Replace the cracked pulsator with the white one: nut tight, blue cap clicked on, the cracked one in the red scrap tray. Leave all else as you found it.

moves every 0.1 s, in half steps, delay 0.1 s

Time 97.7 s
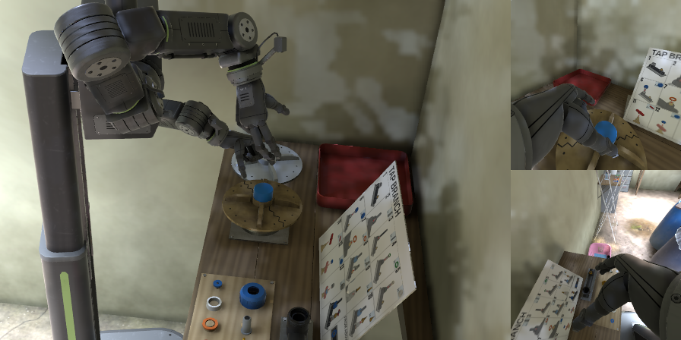C536 R524696544560577520480539410080t513489603i520589604m505590605r492534556l482532550e448637510 L520783631549567443424500435048t513502605i513419605m505463562r492466556l483468550e420766685

L515562487t500498500i500502500l500499500
L514554485t500489501i500513501m500500499r500500499l500499499e510508482
L514544485t500498500i500502500m500501500l500499500e514508483
L512536484e514506483
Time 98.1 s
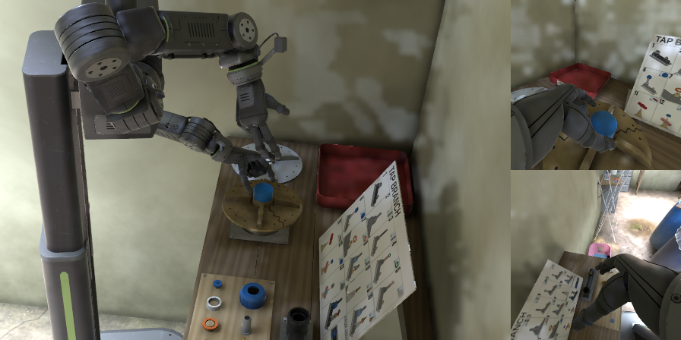C536 R524696544560577520480539410080t513489603i520589604m505590605r492534556l482532550e447637510 L522793628548567443424499435036t513494605i513428606m505463562r492466555l482467550e422768682

L509524490m500500501l500500501e509504486
Le504502493
Lt500498500i500504500
Lt500492500i500510500m500500503
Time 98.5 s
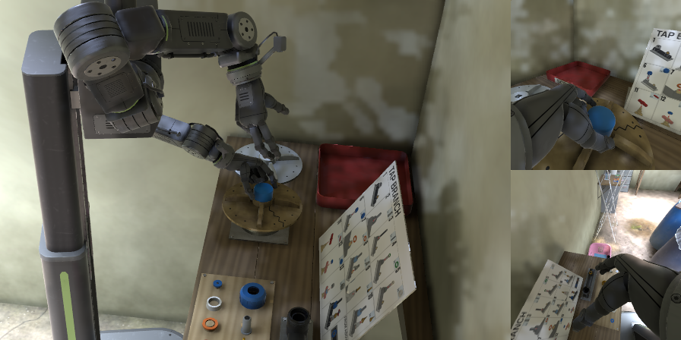C536 R524696545560577520480539410080t513489603i520589604m505590605r492534556l482532550e448637510 L523795628548567444424500435041t513498604i513425605m505463559r492466555l482467550e423768681

Lt500488500i500513500
Lt500489500i500513500
Lt500502500i500506500
Lt501484498i502517497m500500502r500500499l500500499
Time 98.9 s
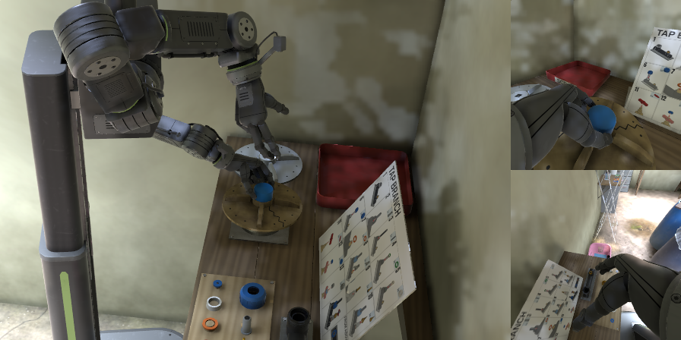C536 R524696545560577520480539410080t513489603i520589604m505590605r492534556l482532550e448637510 L523795628548567443424500435031t513492605i513434606m505463559r492466555l482467550e423768681

Lt502466491i504533489m500500499r500500497l500500498
Lt504453482i506544479m500500498
Lm500500498l501500498
Lt505452480i508545477m500500498r500500498l501500498
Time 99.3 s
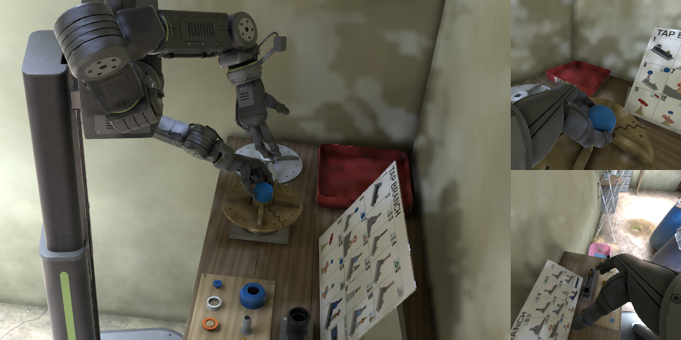C536 R524696544560577520480539410080t513489603i520589604m505590605r492534556l482532550e447637510 L523795628548567443424500435028t513489605i513435605m505462557r492466553l482467548e423768681

Lm500500498r500500498
Lt504454480m500500498r500500498l500500498
hold
Lt504456481i507547476m500500498r500500498l500500498
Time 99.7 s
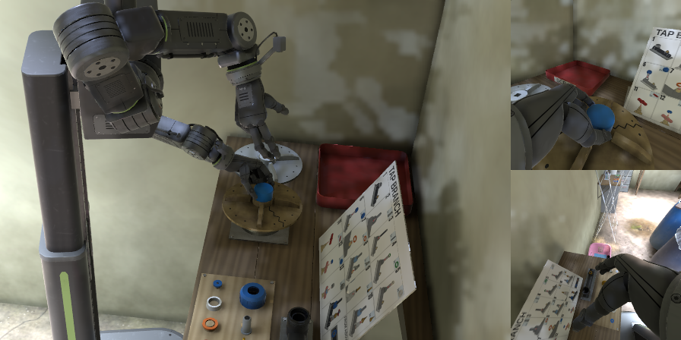C536 R524696544560577520480539410080t513489603i520589604m505590605r492534556l482532550e447637510 L523795627548567443424500435027t513487604i513433605m505462555r492466550l482467546e423768681

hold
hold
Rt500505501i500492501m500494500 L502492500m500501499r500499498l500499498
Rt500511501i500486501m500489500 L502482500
